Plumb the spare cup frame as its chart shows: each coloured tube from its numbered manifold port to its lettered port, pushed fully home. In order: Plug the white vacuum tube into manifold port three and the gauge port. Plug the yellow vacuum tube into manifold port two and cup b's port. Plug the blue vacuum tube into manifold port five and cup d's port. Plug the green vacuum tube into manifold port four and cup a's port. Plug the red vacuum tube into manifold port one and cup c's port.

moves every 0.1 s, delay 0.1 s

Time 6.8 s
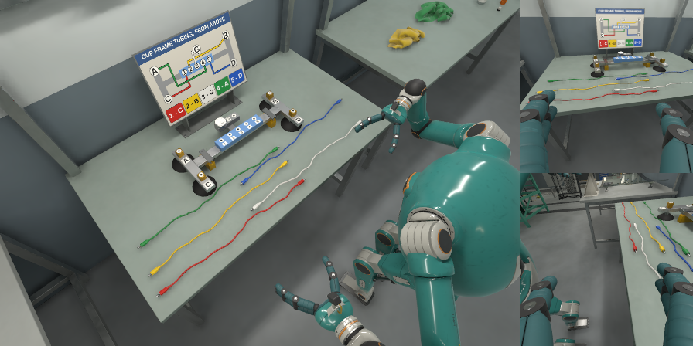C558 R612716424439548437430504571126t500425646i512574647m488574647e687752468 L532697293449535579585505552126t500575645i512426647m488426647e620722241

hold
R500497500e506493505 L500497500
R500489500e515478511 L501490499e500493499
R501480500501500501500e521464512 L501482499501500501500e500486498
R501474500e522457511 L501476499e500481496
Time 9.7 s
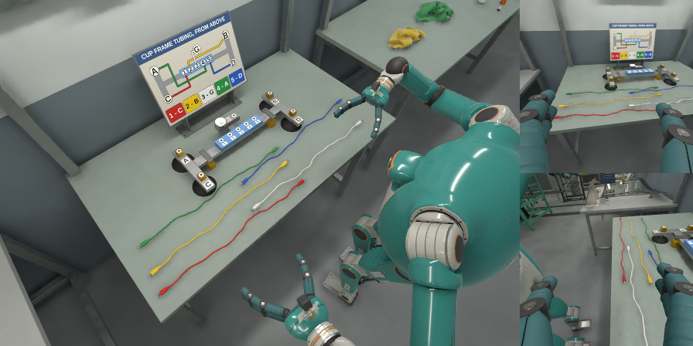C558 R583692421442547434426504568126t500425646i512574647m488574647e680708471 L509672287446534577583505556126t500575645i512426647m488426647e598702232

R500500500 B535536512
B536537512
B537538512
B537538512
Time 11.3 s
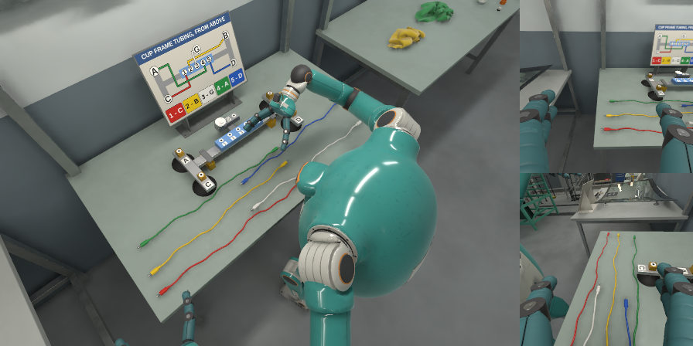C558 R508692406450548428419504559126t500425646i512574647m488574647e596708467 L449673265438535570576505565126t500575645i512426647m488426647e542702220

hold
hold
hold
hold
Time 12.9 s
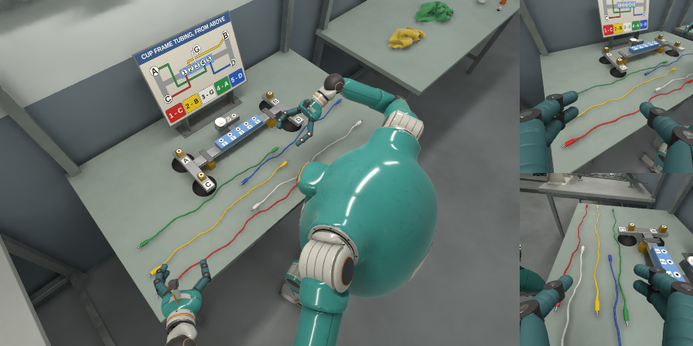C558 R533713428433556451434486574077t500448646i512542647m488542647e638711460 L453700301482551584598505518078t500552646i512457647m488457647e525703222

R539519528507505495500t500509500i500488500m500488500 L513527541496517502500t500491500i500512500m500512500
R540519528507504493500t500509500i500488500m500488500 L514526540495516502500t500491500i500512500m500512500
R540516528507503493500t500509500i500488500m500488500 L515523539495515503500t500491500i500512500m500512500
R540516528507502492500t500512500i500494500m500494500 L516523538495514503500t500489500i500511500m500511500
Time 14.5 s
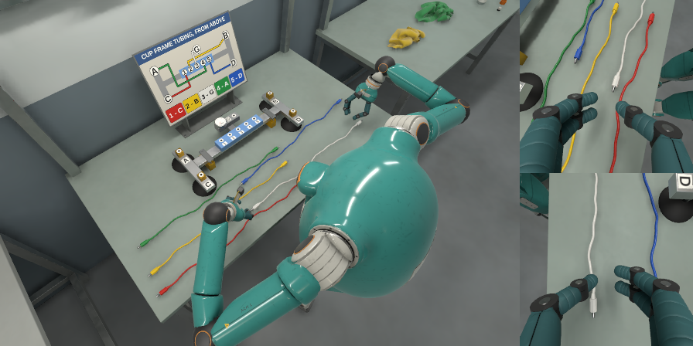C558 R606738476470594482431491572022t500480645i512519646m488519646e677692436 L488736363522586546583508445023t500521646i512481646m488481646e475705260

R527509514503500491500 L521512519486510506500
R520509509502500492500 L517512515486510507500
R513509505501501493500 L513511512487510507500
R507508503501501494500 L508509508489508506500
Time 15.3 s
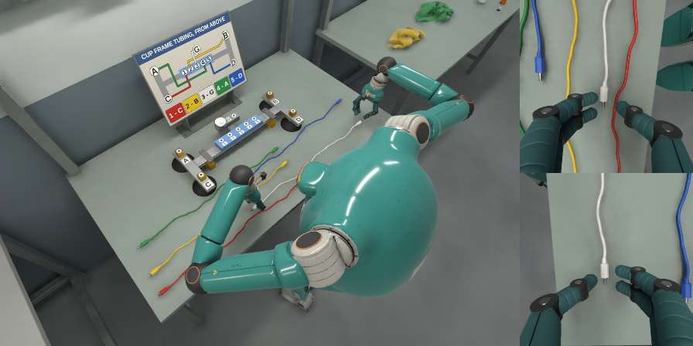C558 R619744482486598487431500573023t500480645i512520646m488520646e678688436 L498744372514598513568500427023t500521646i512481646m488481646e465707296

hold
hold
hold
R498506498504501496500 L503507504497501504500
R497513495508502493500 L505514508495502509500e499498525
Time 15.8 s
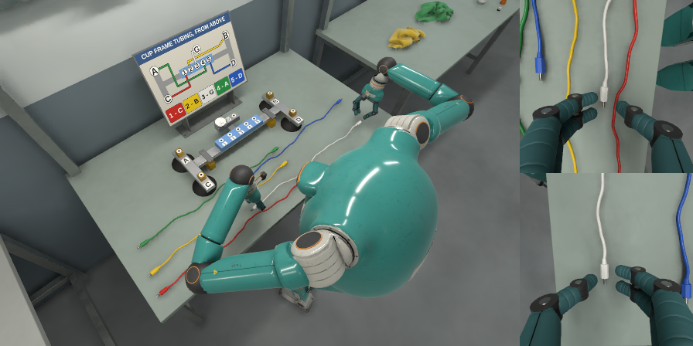C558 R618744482486598488431500573023t500480645i512520646m488520646e679688436 L498744372513598513568500427023t500521646i512481646m488481646e465707296

R496516494509502492500 L506516510494502511500e497492531
R496516494509501492500 L506515509494502510500e497488530
R498515496508501494500 L504516506495501507500e497489522
R499515498505501497500 L501516502497501505500e499495512
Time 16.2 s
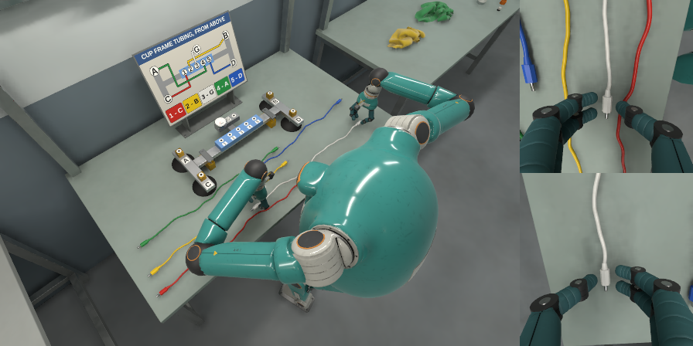C558 R617751480498600501433498574023t500480645i512520646m488520646e679688436 L501751376499600503566503425023t500521646i512481646m488481646e464705308

R500516499502500499500 L500516500
R500514500 L500513500
R500508500500500500500 L500509499
R500505501 L500508500
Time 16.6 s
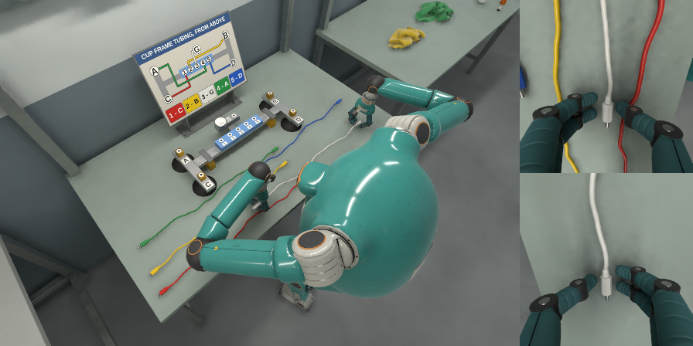C558 R617756479500600504433497574023t500480645i512520646m488520646e678690435 L501756376496600502565504424022t500520645i512481646m488481646e464704311

hold
Rt500498501 Lt500503502
Rt500498502 Li500499501
R499504501i500501501 L499505501
R498503501t500501501i500497500m500497500 L500503501t500499502i500503501m500503501
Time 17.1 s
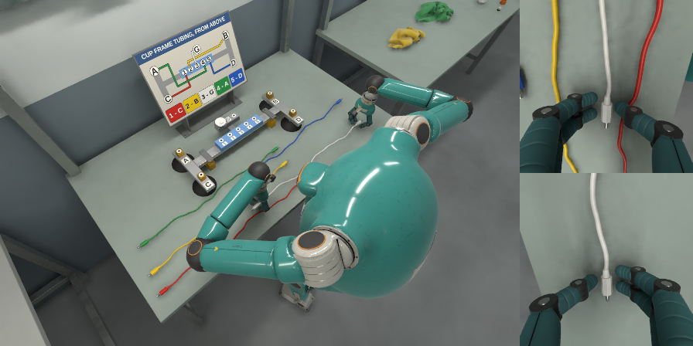C558 R617756479500600504433497574022t500480645i512520646m488520646e678690436 L501756376496600501565503424022t500519644i512481646m488481646e464704311

Rt500503500i500496500m500496500 Lt500498501i500504500m500504500
Rt500504500i500495500m500496500 Lt500497501i500505500m500505500
Ri500496500m500496500 Lt500496500i500506500m500505500
Rt500504500i500496500m500496500 L499504501t500496500i500505500m500505500
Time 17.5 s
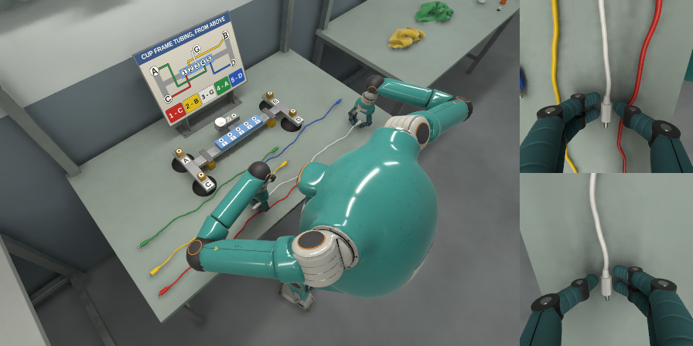C558 R617756479501600504433498574017t500481645i512516646m488516646e678689436 L501756375496600501565503424016t500518645i512485647m488485647e464704311

Rt500504500i500495500m500496500 Lt500495500i500505500m500505500
Rm500496500 Li500505500m500505500
R500503501500499500500t500504500i500496500m500496500 Lt500501500i500505500m500501500
Rt500499500i500495500m500501500 Lt500499499i500501499m500502499
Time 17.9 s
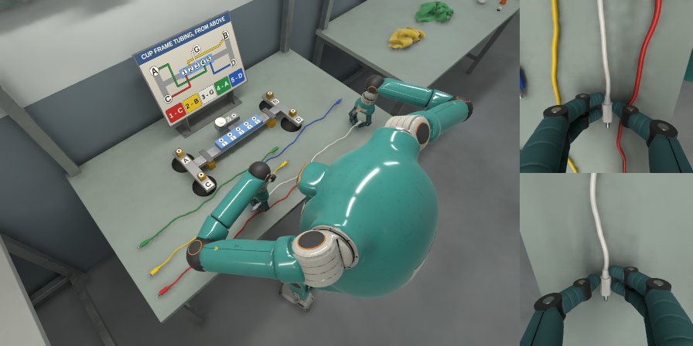C558 R617756479500600504433497574011t500484645i512511646m488513647e678689436 L501756375496600501565503424010t500516646i512490647m488488647e464704311

Rm500501500 Lt500488495i500509496m500510496
R500504501t500505498i500497498m500495498 Lt500476489i500517491m500518491
Rt500517494i500489495m500486495 Lt500469484i500522488m500524488
Rt500527487i500482490m500478490
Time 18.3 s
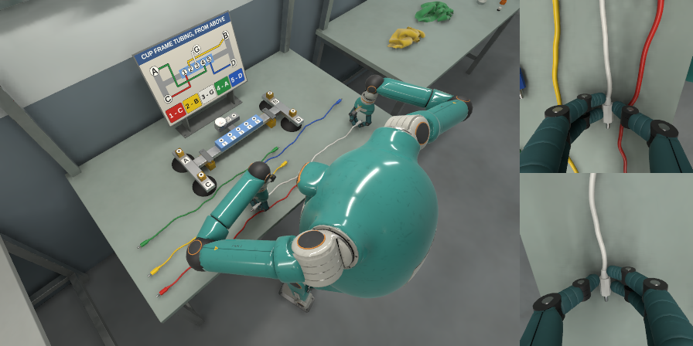C558 R617756480500600504432498574009t500483645i512508646m488512646e678689436 L501756376496600501565504424007t500515644i512492646m488490646e464704311

Rt500529485i500479489m500477489
R500502501 Lt500472485
R500498501t500527485 L499499500
R500493500 L499493500
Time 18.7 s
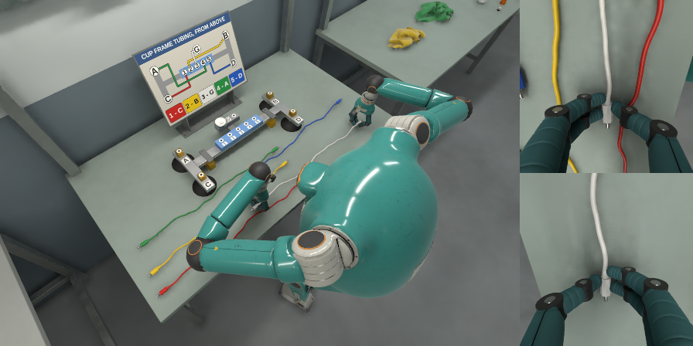C558 R617757480500600504432498574006t500486644i512508646m488511646e678689436 L501756376496600502565504424006t500514644i512492646m488490646e464704311

R499485500 L500485500
R499478500500501502500 L500479500500500499500
R498476500499503507500 L497476500503499495500
R497476500497506513500 L495476499507499491500
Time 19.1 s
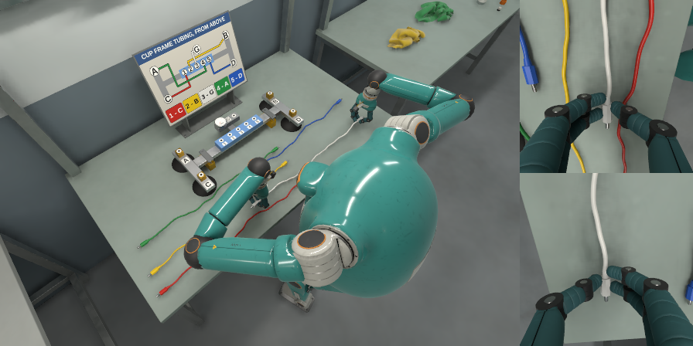C558 R616749480498600504433496574006t500486644i512508646m488511646e679688436 L501749376497600502565504424006t500514644i512492646m488489647e463702312

R495476500497507516500 L494477498509499488500
R494477500497507516500 L492477498509498487500
R491477500497507516500 L490476499509498488500
R489477500497506517500 L489477499510498488500
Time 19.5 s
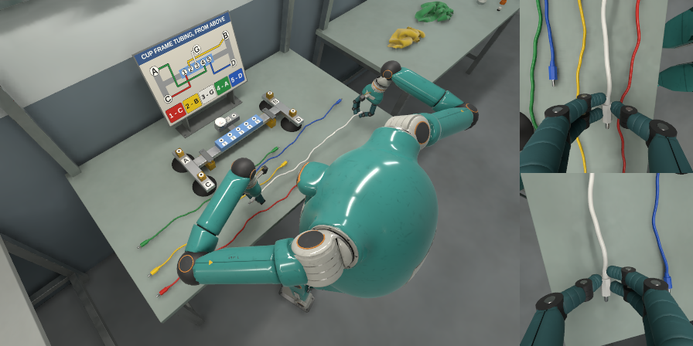C558 R613739480475597501444485581006t500486644i512508646m488511646e682691429 L498738375514598516568502426006t500514644i512492646m488489647e461699301

R485476500497506517500 L487477500511497488500
R480476499496507517500 L485476501511496487500
R473477499496507516500 L482476503511496488500
R466477498495507516500 L480478506512495488500
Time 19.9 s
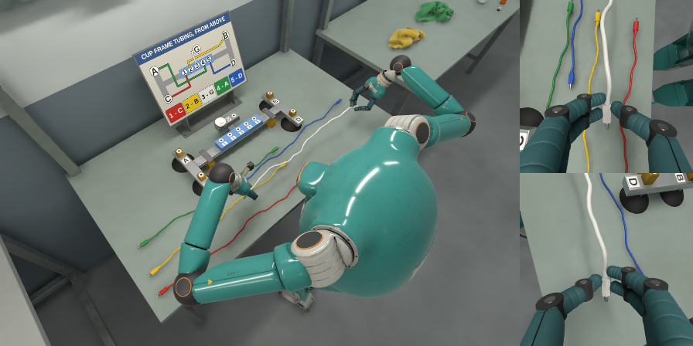C558 R605728479451587500457476587006t500486644i512508646m488511646e681697426 L492727376530590532571501430006t500514644i512492646m488489647e461697288

R459479497494507514500 L480481510511494489500
R454482495493507512500 L481483514510494491500
R451486495492506511500 L483486518509494493500
R450489494492505510500 L484490520508494494500
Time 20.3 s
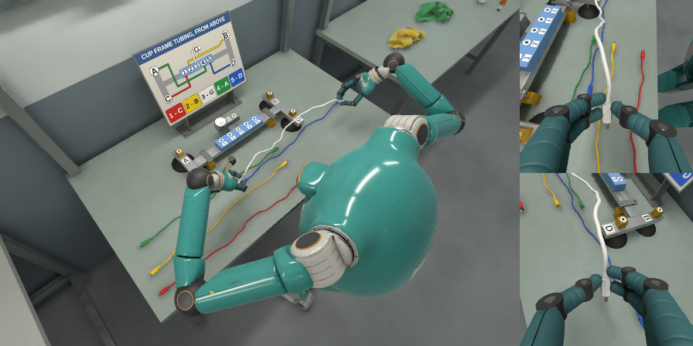C558 R586719478435576498472478593006t500486644i512508646m488511646e677701431 L484718381539578549577501436006t500514644i512492646m488489647e463697281

R450492494493505508500 L486492521508494495500
R450493493494505507500 L487493522507495496500
R449494493494505507500 L488495523507495496500
R449496493494505506500 L489496525507495496500
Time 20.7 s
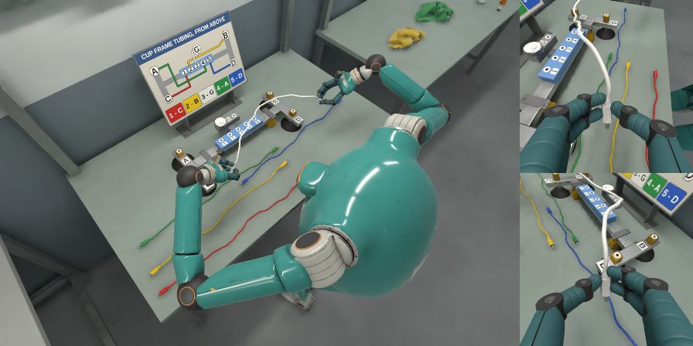C558 R564715475426568496481485597006t500486644i512508646m488511646e668703441 L478715391541569560582502442006t500514644i512492646m488489647e463700285

R449497494494504506500 L490498525506495497500
R449497494494504507500 L490497526506496497500
R449498494495505507500 L491497527507496496500
R449499494495505507500 L492498527507496496500
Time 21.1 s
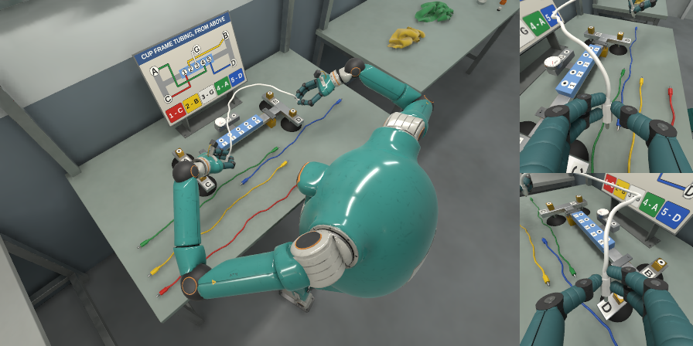C558 R541713471420560494488494599006t500486644i512508646m488511646e657703452 L474713402540561568585502448006t500514644i512492646m488489647e464704292

R449499494496505508500e462518514 L493499528507496496500
R448499494497505509500 L494499529508496496500
R448500494497505510500 L496499530509496495500
R448500496498506511500 L498497531511496495500
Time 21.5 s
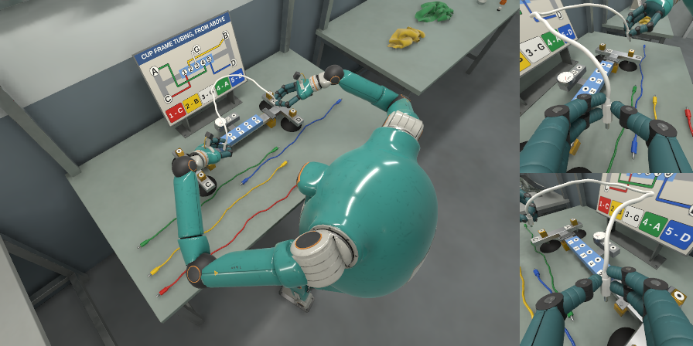C558 R519712468413550496495499600006t500486644i512508646m488511646e640710459 L471712415540550577588502453006t500514644i512492646m488489647e465708300

R450502498499507514500 L501499534513495494500
R452504499501508516500 L505501536514495492500
R456510502502509516500 L509507536515495492500
R459516506503509516500 L512513536515494493500
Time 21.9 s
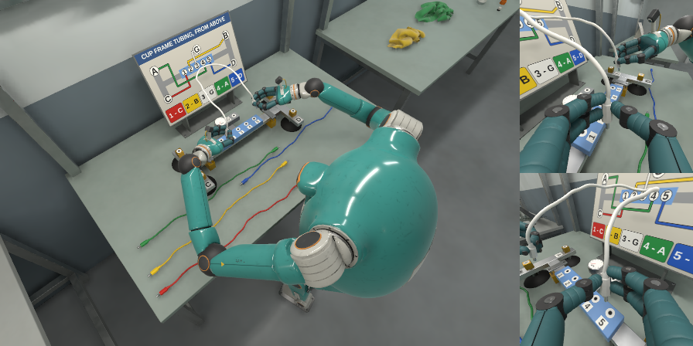C558 R497712467405531505505500600006t500486644i512508646m488511646e623723456 L472712431539530587591501458006t500514644i512492646m488489647e471716310

R460525508503509515500 L513522538514492494500
R461531508503509514500 L512528538512492495500
R469528507502508511500 L509526530510493496500
R479521505502507508500 L506519521507495497500
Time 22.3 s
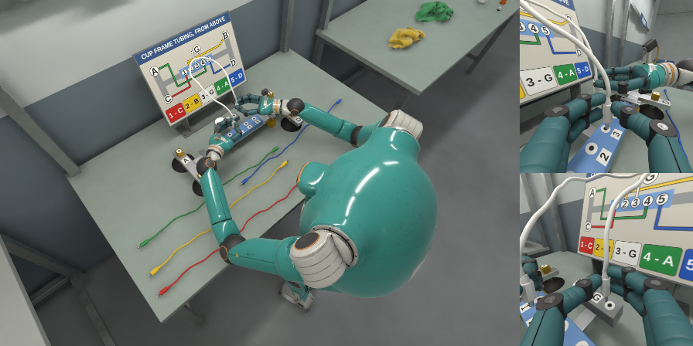C558 R480721471402509517518500598006t500486644i512508646m488511646e608737443 L478721447532509594595500468006t500514644i512492646m488489647e485728321

R489513502501504505500 L504510510503497499500
hold
L500500500
hold
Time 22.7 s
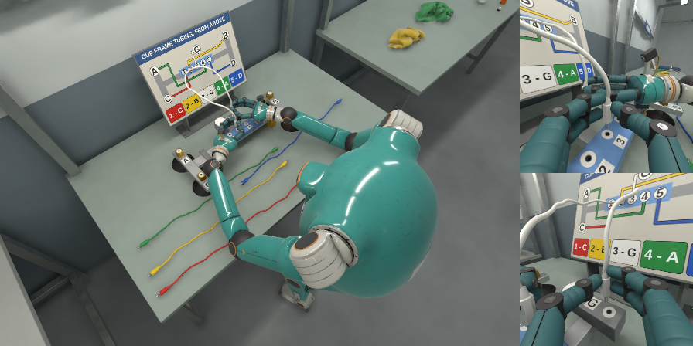C558 R475725472402503522522500598006t500487644i512508646m488511646e602740437 L479724451529504596596500471006t500514644i512492646m488489647e491731326

hold
hold
hold
hold
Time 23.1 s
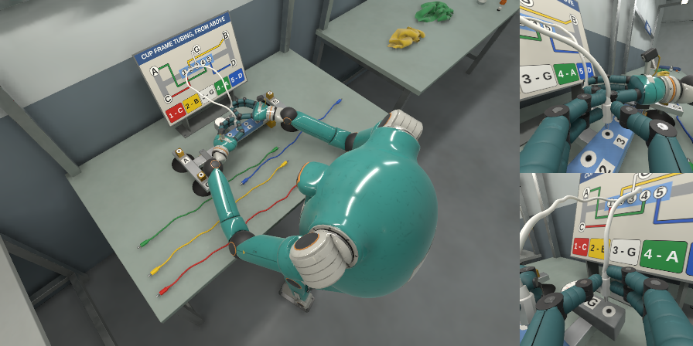C558 R476725472403503522522500598006t500487644i512508646m488511646e602741436 L479724451529504596596500471006t500514644i512492646m488489647e491731326

hold
R502502501501500499500 L501504502501500501500
R503503501502500499500 L503507503502500503500
R503503501502500499500 L504509504502500503500
R502502500502500499500 L503508504501500503500
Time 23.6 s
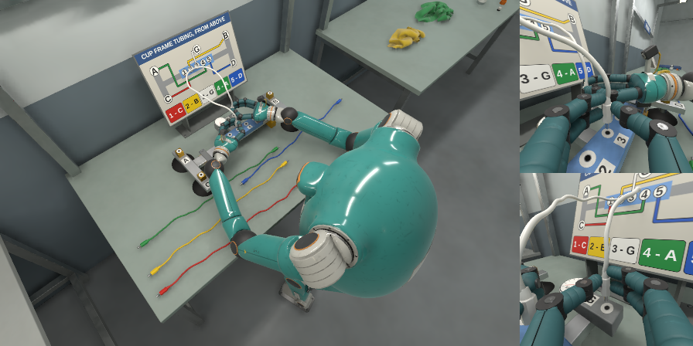C558 R476726472403504522522498597006t500487644i512508646m488511646e603740437 L480726452529503596596503471006t500514644i512492646m488489647e493732327

R501502500
R500501500501500500500 L500501501500500501500
L500500500
hold
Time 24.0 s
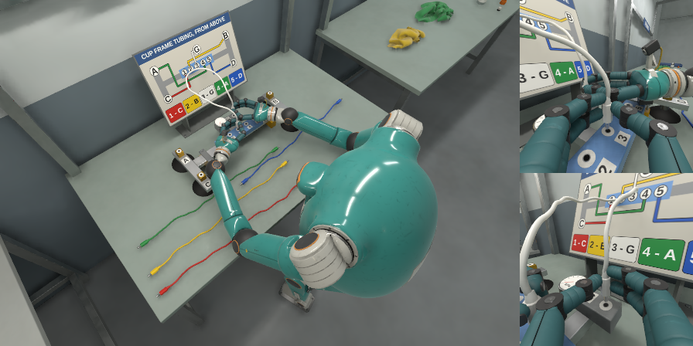C558 R477727472403504522522497597006t500487644i512508646m488511646e604740437 L480728453529503596596506471006t500514644i512492646m488489647e494732328

hold
hold
R500499500
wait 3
R500502500499500501500 L500502500
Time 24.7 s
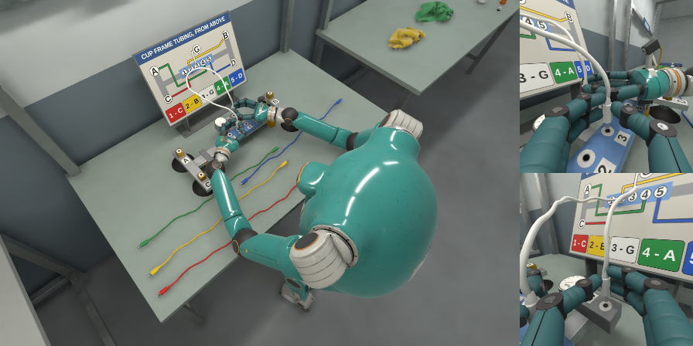C558 R477727472403504522522496597006t500487644i512508646m488511646e604740437 L480728453529503596596506471006t500514644i512492646m488489647e494732328

R500505500498500501500 L500503500
R500507500 L500504500
R500506500 L500505500
R500506500 L500506499
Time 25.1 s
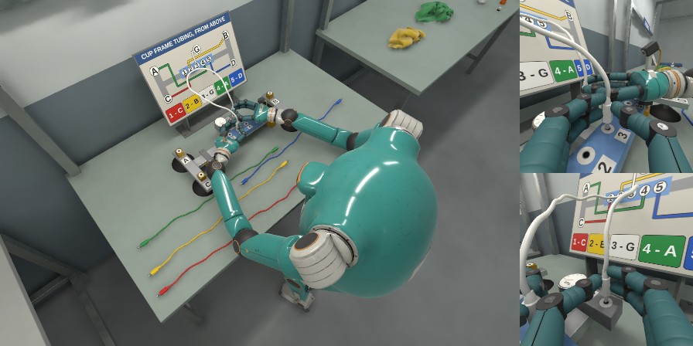C558 R477729472403504522522498597006t500487644i512508646m488511646e604740437 L480729453529503596596505471006t500514644i512492646m488489647e494732328

R500506499 L500507500
R500506500500500500500
hold
hold
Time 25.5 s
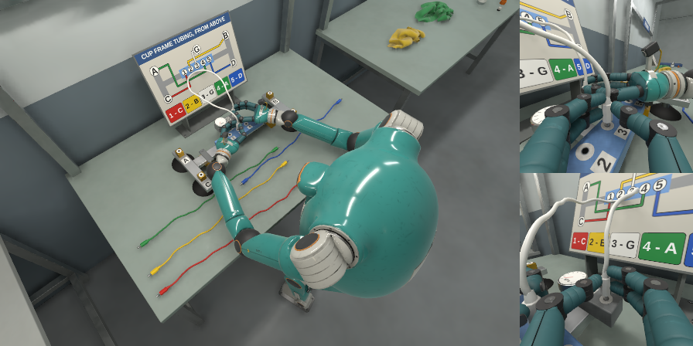C558 R477730472403503522522499597006t500487644i512508646m488511646e605740437 L481731453529503596596506471006t500514644i512492646m488489647e495733328

R499503500
hold
L499501500499500500500
R499503500 L500504500
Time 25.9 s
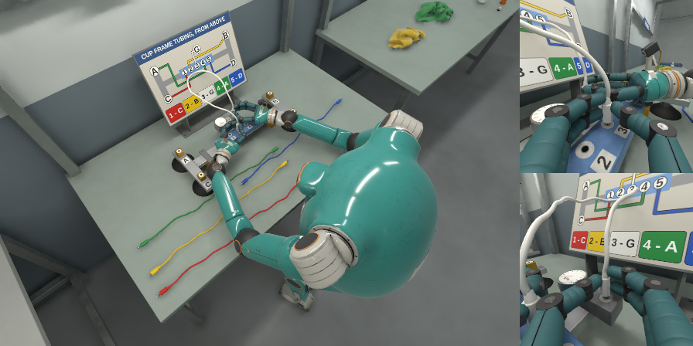C558 R477730472403503522522499597006t500487644i512508646m488511646e605741437 L481731453529503596596505471006t500514644i512492646m488489647e495733328

R499507500500500499500 L500507500499500500500
R499511500500500498500 L500511500498500500500
R499514500499500497500 L500514500
R499516501 L499516500497500501500
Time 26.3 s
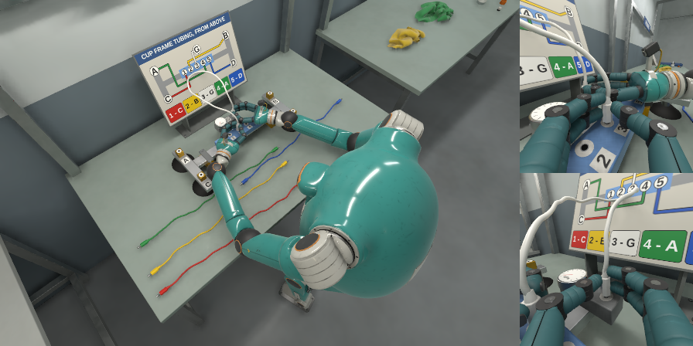C558 R477731472403503522522498597006t500487644i512508646m488511646e605740437 L481732453529503596596505471006t500513644i512492646m488489647e496733329

R499517501 L499517501
R499514501 L499515501
hold
hold
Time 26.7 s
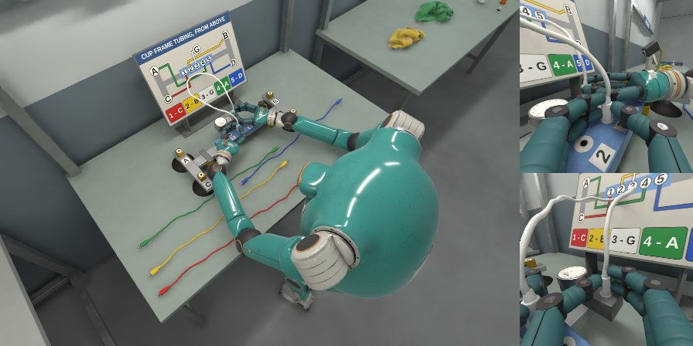C558 R477732472403503522522498597006t500487644i512508646m488511647e605740437 L481733453529503596596506471006t500513644i512492646m488489647e496733329

hold
hold
hold
hold
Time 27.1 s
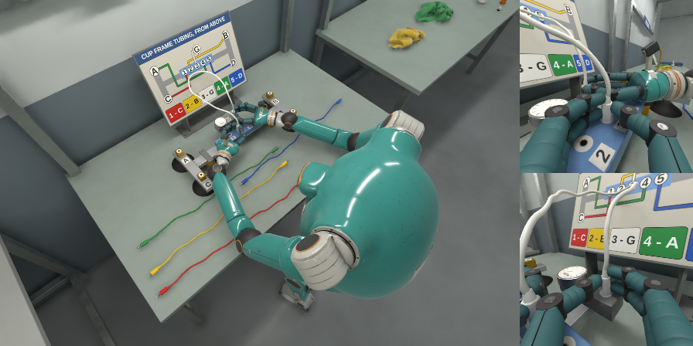C558 R477732472403503522522498597006t500487644i512508646m488511647e605740437 L481733453529503596596505471006t500513644i512492646m488489647e496733329

hold
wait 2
R498507501499500498500 L499507501498500500500
R498502501500500500500i500479489 L499501501500500500500t500473485m500524488
R498501501t500519491i500486493m500484492 L499500501t500480490i500514493m500517492
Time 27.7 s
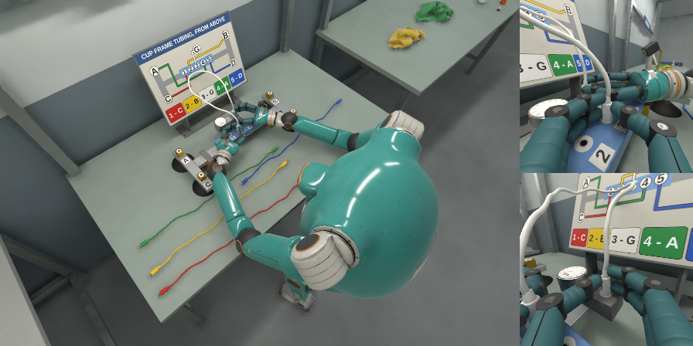C558 R477732472403503522522498597006t500487644i512508646m488511647e605741437 L481733453529503596596505471006t500513644i512492646m488489647e496733329

Rt500504498i500500498m500498497 L499500501t500495497i500500498m500502497
Rt500494501i500510501m500507500 Lt500506501i500490501m500492500
Rt500492502i500511501m500508501 Lt500508502i500488501m500491500
R499501501t500492502i500511501m500508501 Lt500508501i500489501m500491500
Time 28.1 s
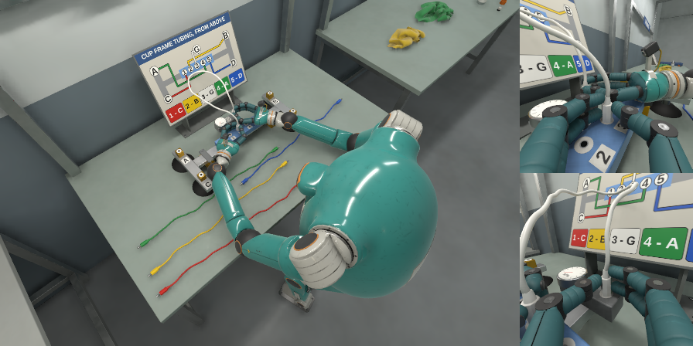C558 R477732472403503522522498597010t500485644i512511646m488514646e605741436 L481733453529503596596506471010t500515644i512489646m488487646e496734328

Ri500505500m500504500 Lt500505501i500495500m500496500
Rt500499500 Lt500501500i500499500
R501502499 L500502499t500499500
R506500498 L499500494e496499493
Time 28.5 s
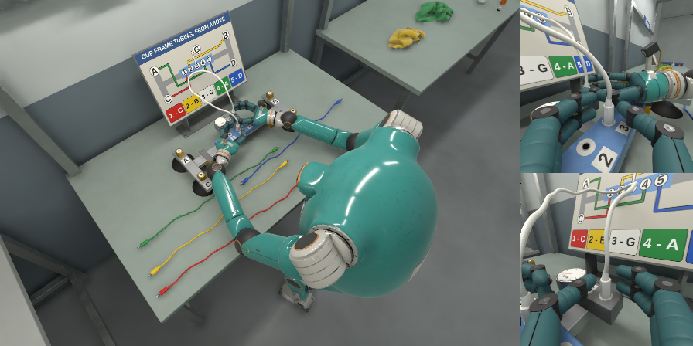C558 R476732472403503522522498597025t500478646i512520646m488520646e604741437 L480732453529503596596506471026t500523646i512479647m488480646e496733329

R512497497 L497497488
R521493495 L494493479500500499500
R527492493499499498500 L493491473499501499500
R523490494500496493500 L492489475497502501500
